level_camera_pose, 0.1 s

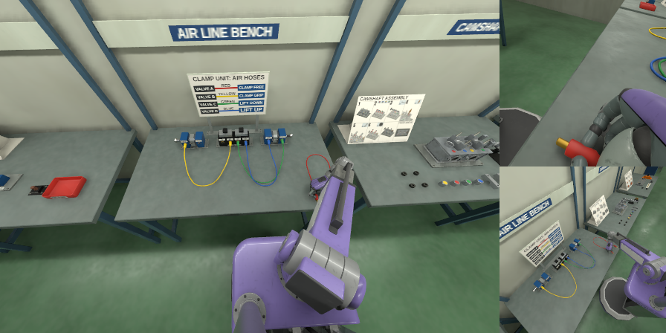R 365 856 375, 2 89 -45, -100 0 -3, 0, tips 19 35 105, 19 58 103, 7 32 77, -9 29 70, -16 30 59. Base. Camera 855, 0 82 57, 100 0 0
R591714344502589455400500497000t500500500i500500500m500500500r500500500l500500500 B500500500

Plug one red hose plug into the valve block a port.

R591711344502590457400501499000t503528476i506477479m500499496r500500496l500500499
